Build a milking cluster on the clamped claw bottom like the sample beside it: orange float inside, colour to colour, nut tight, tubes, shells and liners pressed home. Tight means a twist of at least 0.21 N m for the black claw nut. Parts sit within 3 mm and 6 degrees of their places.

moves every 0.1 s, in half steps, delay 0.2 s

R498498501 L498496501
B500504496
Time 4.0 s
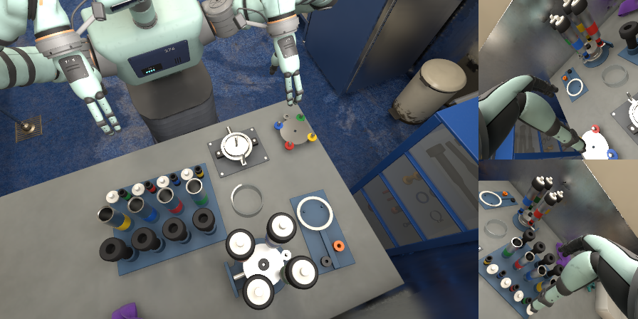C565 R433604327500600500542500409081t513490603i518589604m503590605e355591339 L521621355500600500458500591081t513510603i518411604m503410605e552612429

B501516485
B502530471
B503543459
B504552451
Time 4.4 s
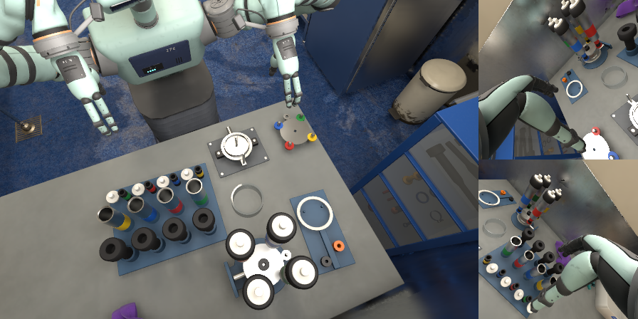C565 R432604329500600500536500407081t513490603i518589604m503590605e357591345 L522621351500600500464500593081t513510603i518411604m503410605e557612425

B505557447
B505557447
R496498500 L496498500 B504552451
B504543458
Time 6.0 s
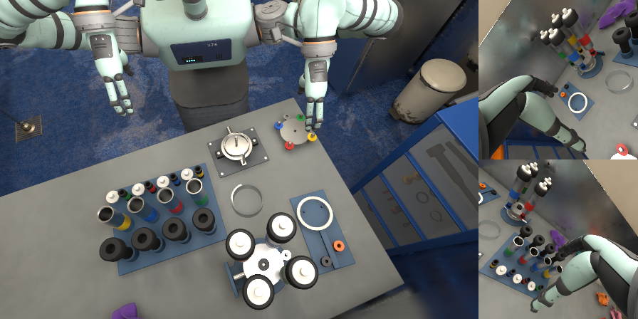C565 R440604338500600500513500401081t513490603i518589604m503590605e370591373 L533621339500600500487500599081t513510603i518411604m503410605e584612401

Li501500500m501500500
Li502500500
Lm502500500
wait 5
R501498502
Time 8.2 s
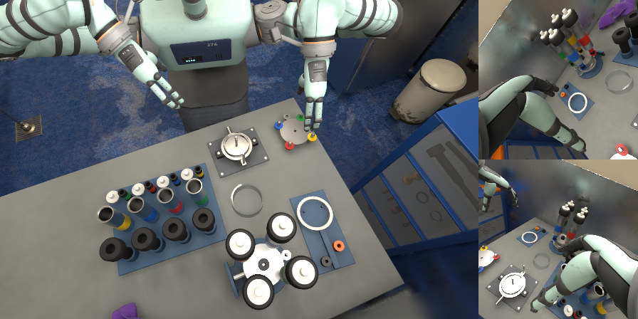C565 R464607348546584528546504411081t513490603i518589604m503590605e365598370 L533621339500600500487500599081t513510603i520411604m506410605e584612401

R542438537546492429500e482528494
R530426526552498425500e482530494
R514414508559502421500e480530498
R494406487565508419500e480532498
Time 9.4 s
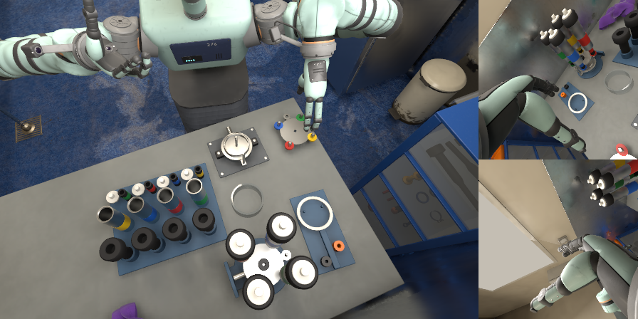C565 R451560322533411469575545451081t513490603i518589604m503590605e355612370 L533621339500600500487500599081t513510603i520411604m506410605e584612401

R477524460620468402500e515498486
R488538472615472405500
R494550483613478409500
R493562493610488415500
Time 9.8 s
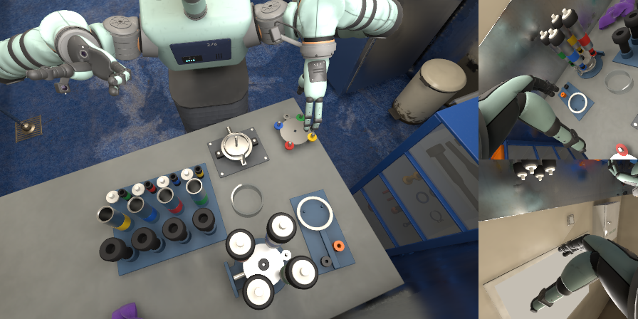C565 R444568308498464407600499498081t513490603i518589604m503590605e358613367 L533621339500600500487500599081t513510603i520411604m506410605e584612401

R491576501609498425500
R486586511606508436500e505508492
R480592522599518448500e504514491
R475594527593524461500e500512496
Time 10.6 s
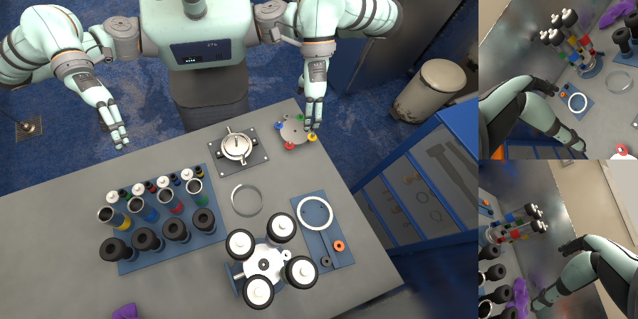C565 R436609316505589456564463433081t513490603i518589604m503590605e357617366 L533621339500600500487500599081t513510603i520411604m506410605e584611401

R473542536544522499500e497508499
R477532531536518501500e499506498
R482524528529514501500e501510494
R485516521520510502500e501510494
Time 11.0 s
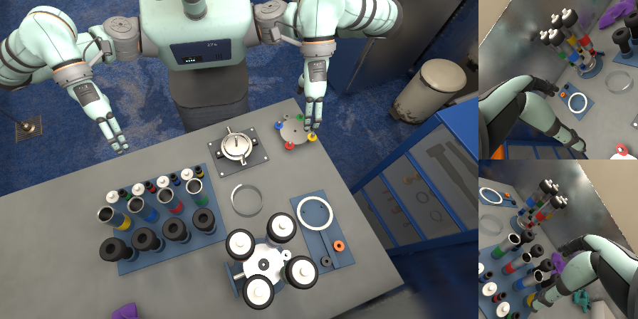C565 R429621325501600491550491414081t513490603i518589604m503590605e356618367 L533621339500600500487500599081t513510603i520411604m506410605e584612401

R489510516514506503500e502504496
R495502510508504502500e503498498
R499498506e502502496
hold
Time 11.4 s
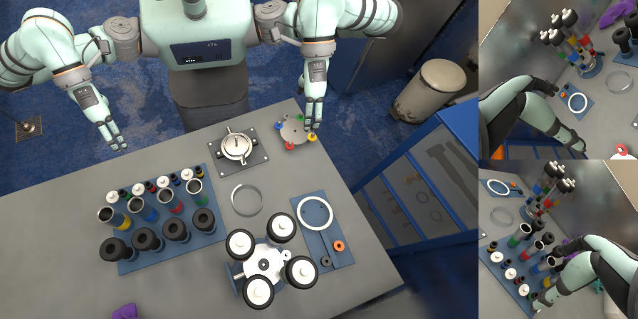C565 R427623328500600500546500411081t513490603i518589604m503590605e355618367 L533621339500600500487500599081t513510603i520411604m506410605e584611401

hold
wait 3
R500494504
hold
hold
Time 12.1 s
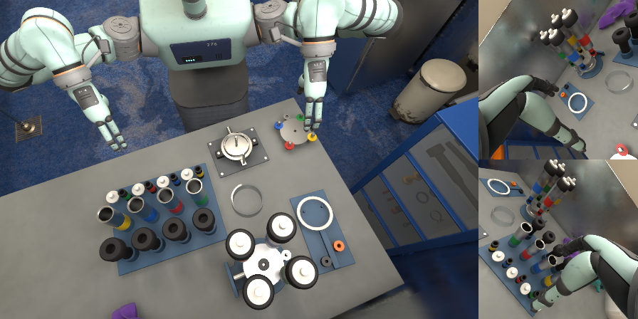C565 R427623328500600500546500411081t513490603i518589604m503590605e356618367 L533621339500600500487500599081t513510603i520411604m506410605e584611401

hold
R498496504 L508510483500498500500t500496501i500507501m500504500
L520526460500496500500t500491501i500513501m500510500
R498498501502500499500 L528542438500494500500t500489501i500514501m500512500
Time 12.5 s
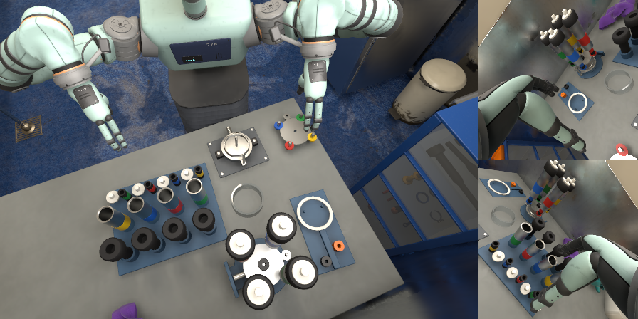C565 R427623329500600500546500411081t513490603i518589604m503590605e355618367 L534623336500600500486500599081t513508604i520416605m506413605e584612400

R500498500 L534552425500492500500t500487500i500511500m500512500
L538556420497492499500t500489500i500510500m500512500
L538556420497492499500t500490500i500504500m500510500
L536556421497490499500t500494500i500504500m500505500
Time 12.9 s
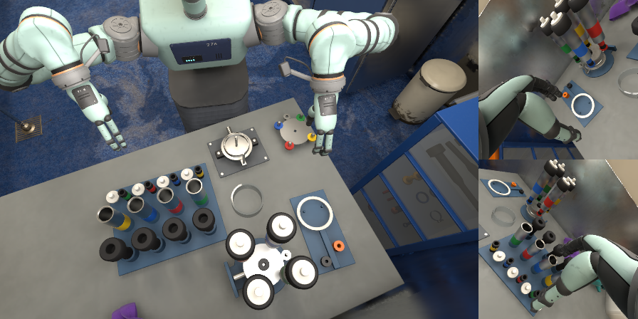C565 R427623328500600501546500411081t513490603i518589604m503590605e355618367 L541633321500600501481499598055t513495605i520429606m505426605e583620394

L536558421497490499500t500496500
L536560421499490498500t501483498i500510499m500508499
L534562422499490498500t500497500i500502500m500502500
L535564424497490499500t500503500i500498500
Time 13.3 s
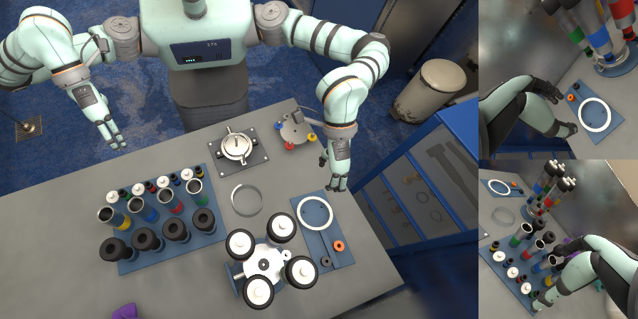C565 R427623328500600500546500411081t513490603i518589604m503590605e355618367 L550648301500600501473499596034t513482604i520437605m505435605e579629386

L535564424497490499500m500497500
L533566428497490499500
L532568431497492499500m500499500
L530572434497492499500
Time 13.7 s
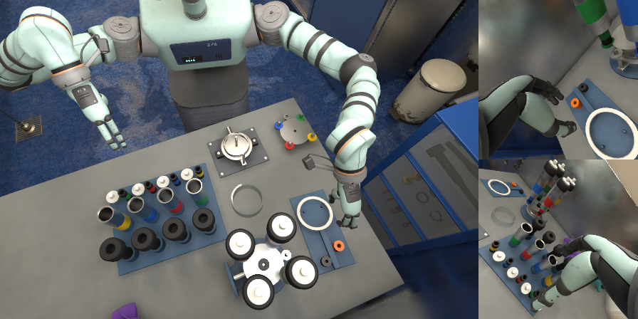C565 R427623328500600500546500411081t513490603i518589604m503590605e355618367 L557662287499600501467499594042t513488604i520433605m505433605e572637377

L526574444496492498500
L516564464496494498500
L505548485
L502524499
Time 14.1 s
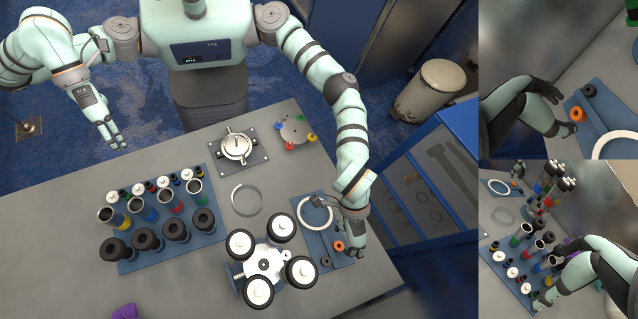C565 R427623328500600501546500411081t513490603i518589604m503590605e355618367 L563678274500600501462499593043t513489604i520433605m505433605e562643370

hold
L499496503
hold
hold
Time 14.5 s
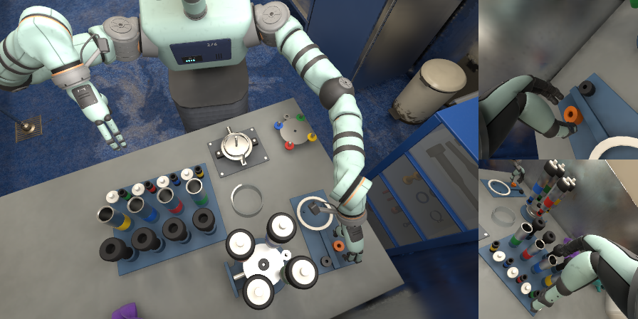C565 R427623328500600500546500411081t513490603i518589604m503590605e355618367 L563681274500600500462500593043t513489604i520433605m505433605e562645370

hold
hold
L499494506
L498494508
L500494507
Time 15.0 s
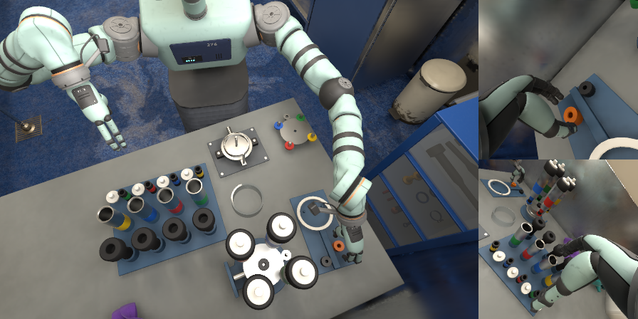C565 R427623328500600501546500411081t513490603i518589604m503590605e355618367 L563681274500600500462500593043t513489604i520433605m505433605e562645370

hold
hold
hold
L499510503t500495500i500505500m500505500
L501524502500498500500
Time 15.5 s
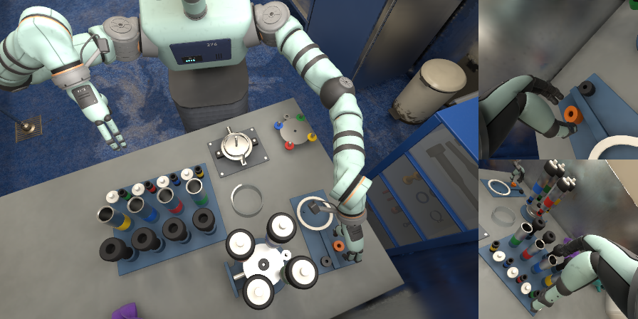C565 R427623328500600500546500411081t513490603i518589604m503590605e355618367 L563681274500600500462500593043t513489604i520433605m505433605e562645370

L502528503t500495500i500505500m500505500
L500524504t500496500i500505500m500505500
L499512503t500496500i500505500m500505500
Lt500496500i500505500m500505500
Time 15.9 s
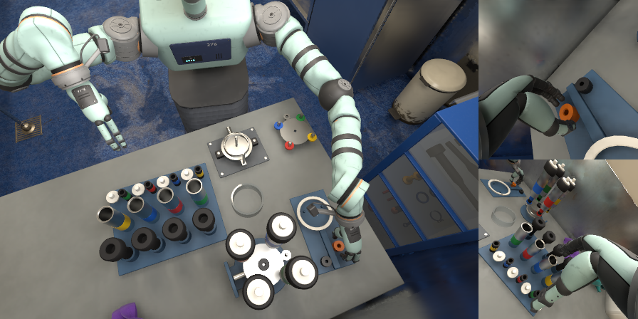C565 R427623328500600501546500411081t513490603i518589604m503590605e355618367 L563686274500600500461500592033t513484605i520438605m505438605e562648370

L499496506t500496500i500505500m500505500
L499496506501500502500t500496500i500506500m500505500
Lt499500500i500506500m500505500
Lt500497499i500502499m500501499
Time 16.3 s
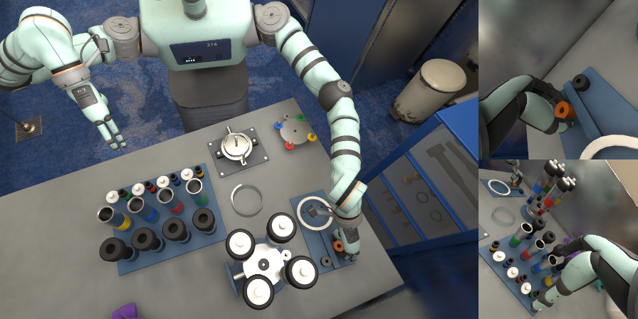C565 R427623328500600500546500411081t513490603i518589604m503590605e355618367 L563687274500600500461500592024t513480605i520444606m505444605e562648370

Lt500491498i500502499m500502499
Lt501485496i499503498m500503498
Li499505498m500504498
L500492504i499507498m500506498
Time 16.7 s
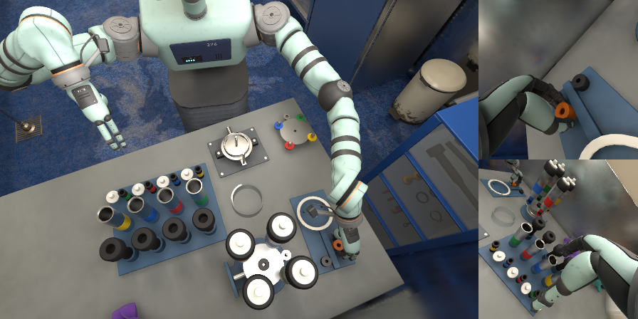C565 R427623328500600501546500411081t513490603i518589604m503590605e355618367 L563688274499600501461499592021t513479604i520445605m506445605e562648370

L500476504500502500500
L495460508500506500500t501492499i499505499m499505499
L480450522500514500500
L469448538500522500500
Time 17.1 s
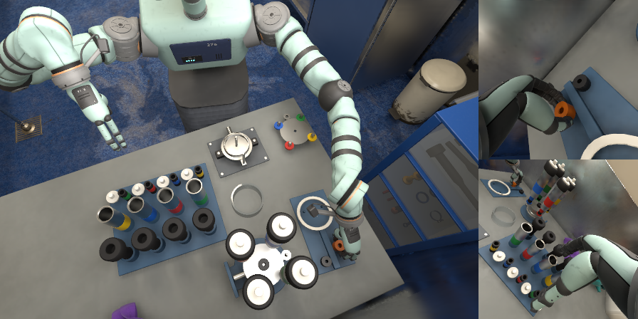C565 R427623328500600501546500411081t513490603i518589604m503590605e355618367 L563685274500600501462499593021t513478604i520446605m506445605e562646370

L459452551500530500500t501490498
L448456560500536500500t501489497i499505499m500505498
L445462563501536502500t502488497i499506499
L446466562501536502500t502487497m500506498e531490528
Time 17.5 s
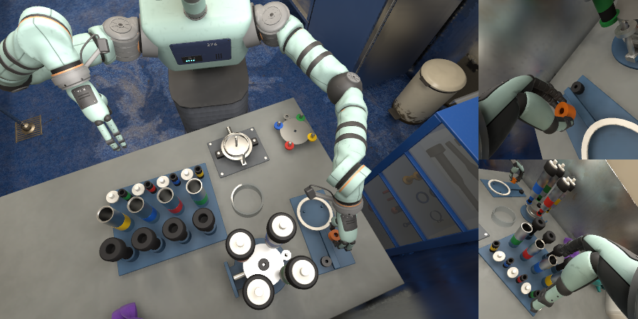C565 R427623328500600501546500411081t513490603i518589604m503590605e355618367 L555674282500600500480500598021t513479605i520445605m505445605e572644377

L446472562501536502500t501488497i499507498e526490524
L445474560501538502500
L447474559501538502500
L447476559501536502500
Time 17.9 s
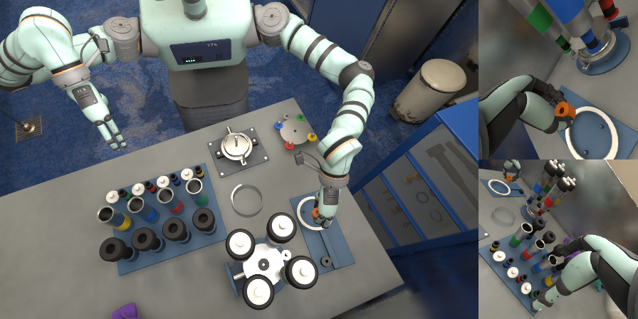C565 R427623328500600501546500411081t513490603i518589604m503590605e355619367 L543668295501600500507500600020t513478604i520446606m505445605e579642383

L450480559501536502500
L449480558503536501500
L449480558503536501500
L447482559501538502500
